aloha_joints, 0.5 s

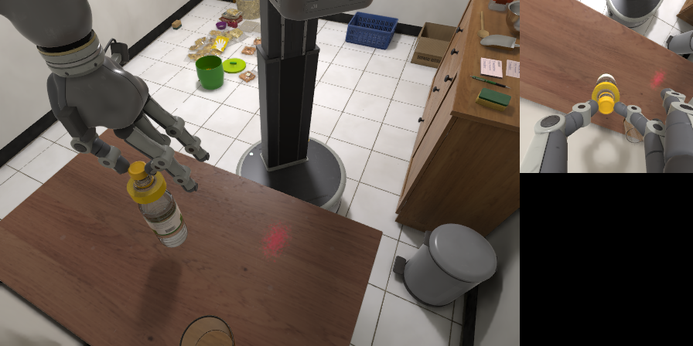R joints 46 63 3 32 -34 103 -142, 599 -534 1193, 0 0 -100, 40 92 0, 26, tips 0 -26 175, 30 99 175, 0 23 178, -30 95 176. Torso joints 940. Camera 962 -428 1552, -61 16 -78, 30 95 -4
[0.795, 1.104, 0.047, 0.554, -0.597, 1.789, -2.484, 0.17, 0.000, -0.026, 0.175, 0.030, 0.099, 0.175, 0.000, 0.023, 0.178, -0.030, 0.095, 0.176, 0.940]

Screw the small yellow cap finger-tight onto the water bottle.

[0.797, 1.108, 0.053, 0.579, -0.584, 1.749, -2.464, 0.07, 0.000, -0.018, 0.173, 0.030, 0.099, 0.175, 0.000, 0.011, 0.174, -0.030, 0.095, 0.176, 0.940]
